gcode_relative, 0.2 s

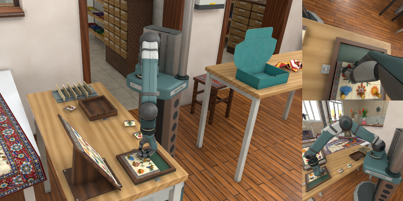R 530 306 31, 33 -50 -80, -41 69 -60, 0, tips 45 49 118, 20 43 118, 5 41 112. Base. Camera 1399 936 864, -74 -49 -46, -58 82 5

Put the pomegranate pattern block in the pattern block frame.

G91 G1 X0.7 Y-0.6 Z-2.4 A-0.2 B0.0 C0.0 S0.0
